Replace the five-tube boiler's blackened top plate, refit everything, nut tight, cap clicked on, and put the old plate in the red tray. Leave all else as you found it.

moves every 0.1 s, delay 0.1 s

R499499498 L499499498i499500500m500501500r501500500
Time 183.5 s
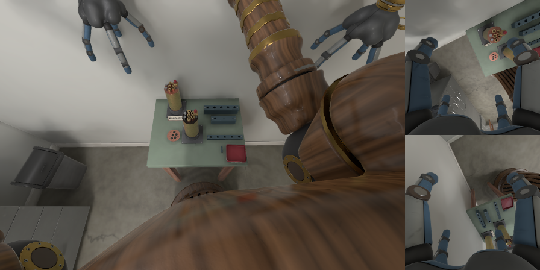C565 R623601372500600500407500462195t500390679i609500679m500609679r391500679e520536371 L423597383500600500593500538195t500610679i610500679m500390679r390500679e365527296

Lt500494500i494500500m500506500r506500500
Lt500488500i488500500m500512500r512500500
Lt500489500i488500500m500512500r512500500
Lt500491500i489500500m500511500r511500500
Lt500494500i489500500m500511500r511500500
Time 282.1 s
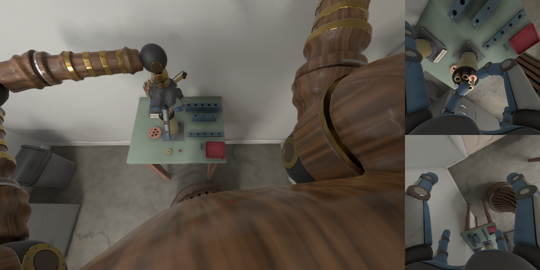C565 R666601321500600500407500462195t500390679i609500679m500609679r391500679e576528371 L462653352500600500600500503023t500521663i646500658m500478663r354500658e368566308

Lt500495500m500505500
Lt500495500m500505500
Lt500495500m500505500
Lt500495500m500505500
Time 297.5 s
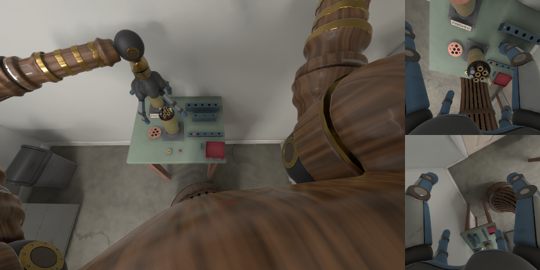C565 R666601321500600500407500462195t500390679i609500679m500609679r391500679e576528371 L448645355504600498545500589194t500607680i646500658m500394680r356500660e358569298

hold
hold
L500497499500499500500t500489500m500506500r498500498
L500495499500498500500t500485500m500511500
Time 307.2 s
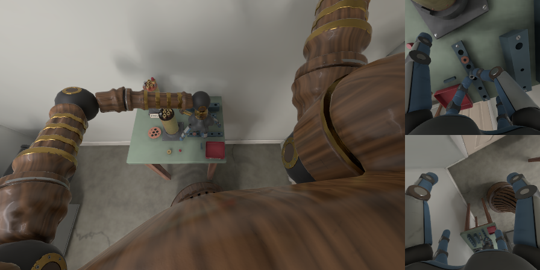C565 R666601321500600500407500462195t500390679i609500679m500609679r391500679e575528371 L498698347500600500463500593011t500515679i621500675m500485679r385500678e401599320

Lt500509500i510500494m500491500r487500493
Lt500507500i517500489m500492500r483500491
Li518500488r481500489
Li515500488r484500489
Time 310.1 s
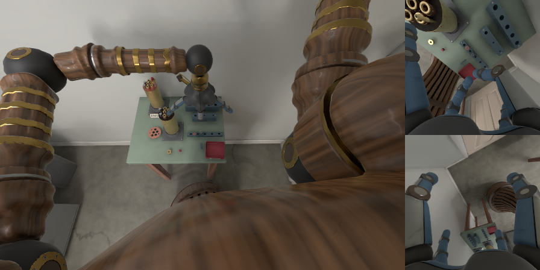C565 R666601321500600500407500462195t500390679i609500679m500609679r391500679e575528371 L493642348500600501503499600010t500516677i644500659m500486676r357500660e392566323

L456477506499514500500
L450489507499513500500
L448497507500512500500i502500498
L448499507500511500500m500499500e465502476
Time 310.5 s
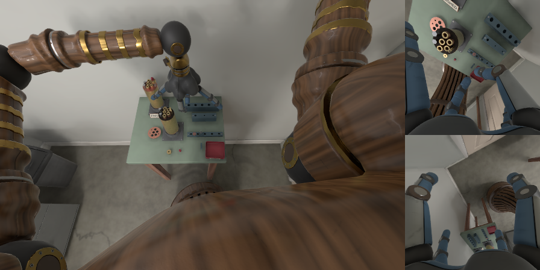C565 R666601321500600500407500462195t500390679i609500679m500609679r391500679e576528371 L473636351500600500523499597018t500519679i644500659m500481679r354500657e375562313

L449499507500511501500e467504475
L449500507500511501500e469501475
L457506506500510500500i503500497
L472516503500507500500
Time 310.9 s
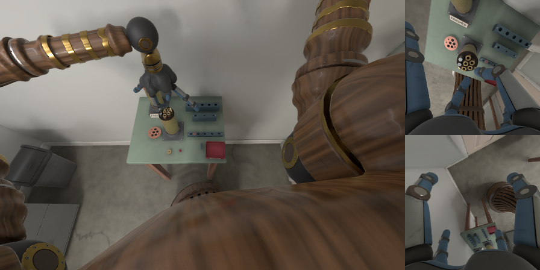C565 R666601321500600500407500462195t500390679i609500679m500609679r391500679e576528371 L454636354500600500538500593019t500519679i644500660m500481679r354500657e361563302

L486520501500505501500
L496517500
L500510499
L500504498
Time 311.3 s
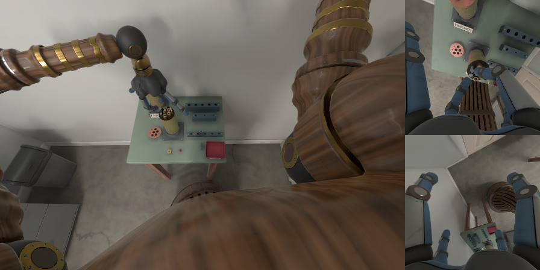C565 R667601321500600500407500462195t500390679i609500679m500609679r391500679e576528371 L449644355500600500543500590019t500519679i644500660m500481679r354500657e360566300

hold
hold
hold
hold
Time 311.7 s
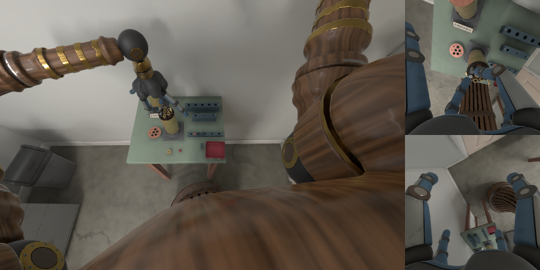C565 R666601321500600500407500462195t500390679i609500679m500609679r391500679e576528371 L449644355500600500543500590019t500519679i644500660m500481679r354500657e360566300

hold
L499503498
L498506497
L498510497
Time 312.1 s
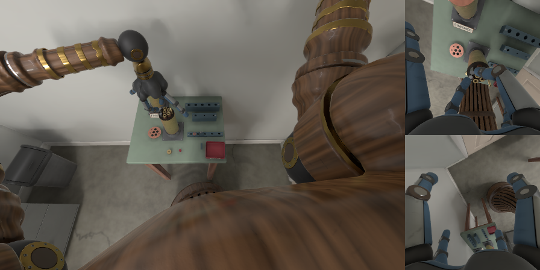C565 R666601321500600500407500462195t500390679i609500679m500609679r391500679e576528371 L449646355500600500543500590019t500519679i644500660m500481679r354500657e360567300

L499512498
L499510498
L499506499
L499503499
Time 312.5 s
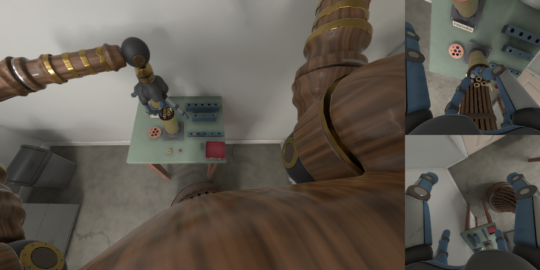C565 R666601321500600500407500462195t500390679i609500679m500609679r391500679e576528371 L448650355500600500543500590019t500519679i644500660m500481679r354500657e360569300

hold
hold
L500499498
Lt500497500i502500498m500503500
Lt500495500m500505500
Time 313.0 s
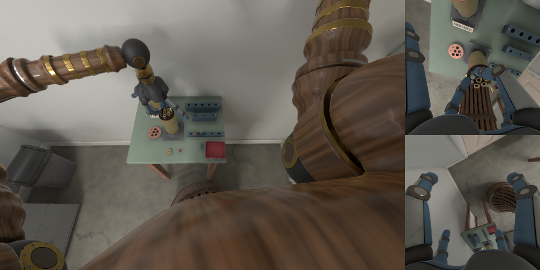C565 R666601321500600500407500462195t500390679i609500679m500609679r391500679e576528371 L449650354500600500543500590017t500518679i643500660m500482679r354500657e360569300

Lt500495500m500505500
Lt500495500i503500497m500506500
Lt500499500m500506500
Lt500497498m500505497
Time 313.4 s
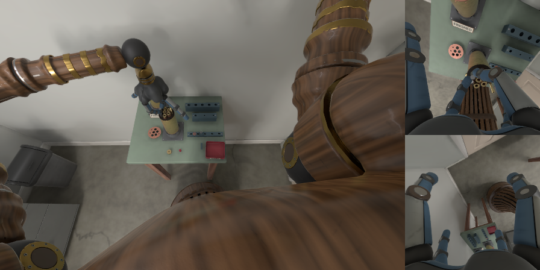C565 R666601321500600500407500462195t500390679i609500679m500609679r391500679e576528371 L449650354500600500543500590009t500515680i642500661m500486680r354500657e360569300

Lt500490494i501500499m500514491r504500504
Lt500484490i497500503m500520486r507500506
Lt500489494i493500506m499513492r508500506
Lt500492496i492500506m499510494r508500506
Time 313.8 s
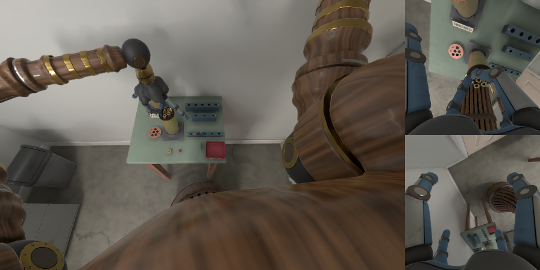C565 R666601321500600500407500462195t500390679i609500679m500609679r391500679e576528371 L449650354500600500543500590006t500513678i639500664m500487678r360500662e360569300

Li492500506r508500506
Li494500504r508500505
Li494500504r508500505
L499498499i497500502m500511494r508500505
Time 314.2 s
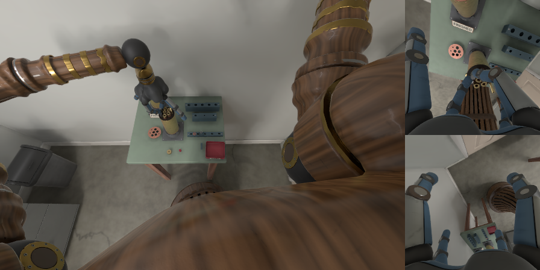C565 R666601321500600500407500462195t500390679i609500679m500609679r391500679e576528371 L449650354500600500543500590007t500513679i630500670m500487679r370500669e360569300

L499493499i496500502r508500505
L499486498i497500502r508500505
L500475498i497500502r509500504
L500465498i496500502r508500504
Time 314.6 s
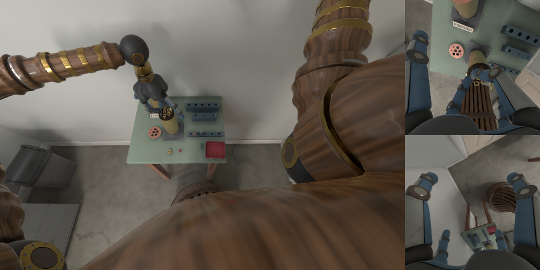C565 R666601321500600500407500462195t500390679i609500679m500609679r391500679e576528371 L449644354500600500543500590007t500513679i626500672m500487679r379500674e360566300

L499456498t500491494i499500501m500513492
L499449498t500489493m500516490e500477500
L500446499t500487493i499500500m500518489
L500446499t500486492i503500498m500520488
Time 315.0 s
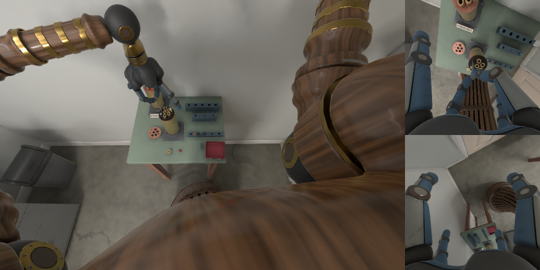C565 R666601321500600500407500462195t500390679i609500679m500609679r391500679e576528371 L449624354500600500543500590006t500513678i625500674m500487678r384500677e359556299

L500446499t500484491m500522486
L499445498t500484490i499500500m500523485
L499446498i499500501
L499449498i498500501
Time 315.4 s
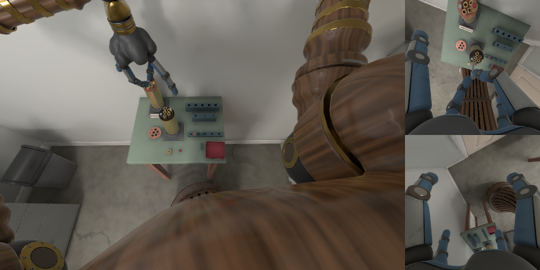C565 R666602321500600500407500462195t500390679i609500679m500609679r391500679e576528371 L449597354500600500543500590006t500512678i626500673m501487678r384500677e361542298

L500462499i498500501
L502478500i502500498
L505491501
L509497502e509503509
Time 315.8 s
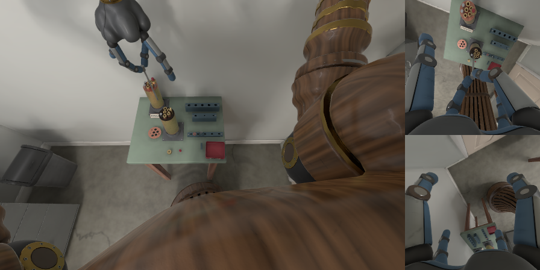C565 R666601321500600500407500462195t500390679i609500679m500609679r391500679e576528371 L450589355500600500543500590006t500512678i621500676m501487678r384500677e363535299

L515500503
L521500504
L528499506500501500500
L533499507
